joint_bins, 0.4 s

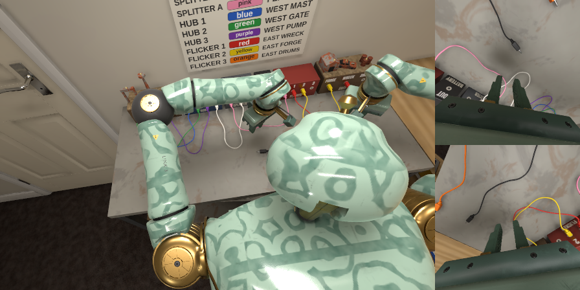R joints 146 67 -112 126 -118 112 -127, 478 -314 99, 14 -9 -99, 56 83 0, 24. L joints 135 10 -100 101 -108 104 -94, 500 1 99, 15 9 -98, -51 86 0, 24. Torso joints 135. Base. Camera 96 128 692, 51 2 -86, -13 -99 -9

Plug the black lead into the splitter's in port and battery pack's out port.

134 149 123 136 112 149 157 56 125 117 131 127 128 137 180 56 128 128 128 128
